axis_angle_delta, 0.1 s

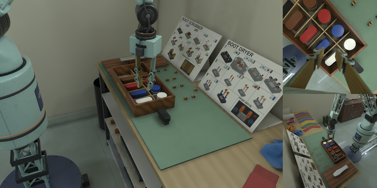R 622 -142 928, 0 1 -100, 61 -79 -1, 42. Base. Camera 229 -1028 1525, 32 76 -56, 92 -39 0

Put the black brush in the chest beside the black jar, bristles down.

position: 0.4 -2.9 0.0; rotation: -0.05 0.02 1.00 9.0
base: 0.0 0.0 0.0
